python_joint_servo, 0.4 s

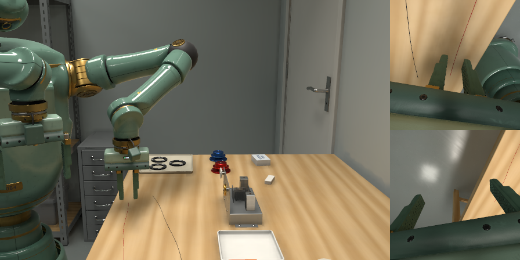R joints 118 6 -101 82 -104 101 -138, 508 21 966, 0 0 -100, 0 100 0, 110. L joints -52 125 43 130 106 -72 -112, 393 257 839, -1 0 -100, -38 -93 0, 25. Torso joints 241. Camera 1301 -84 1232, -84 50 -23, 51 86 0
right.servo_j([2.056, 0.106, -1.756, 1.427, -1.822, 1.761, -2.406])
right.gripper.move(0.110)
left.servo_j([-0.900, 2.185, 0.754, 2.272, 1.852, -1.264, -1.952])
left.gripper.move(0.025)
torso.move(0.241)

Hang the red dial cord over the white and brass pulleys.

left.servo_j([-0.910, 2.188, 0.755, 2.269, 1.839, -1.258, -2.003])
